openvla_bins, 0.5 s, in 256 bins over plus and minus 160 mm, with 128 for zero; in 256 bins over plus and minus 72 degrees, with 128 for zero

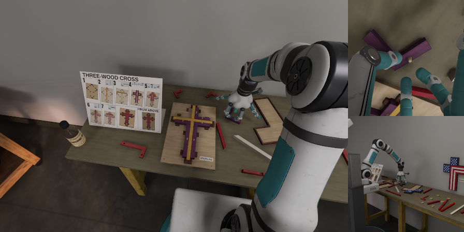R 295 -11 833, 0 61 79, -53 67 -52, 31, tips 0 -23 147, 108 -35 134, 14 19 147, -14 20 147, -113 -36 129. Base. Camera 705, 0 -61 -80

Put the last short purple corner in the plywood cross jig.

128 138 141 129 128 128 50 128 128 128 128 128 128 128 128 128 128 128 128 128 128 128 128 128 128
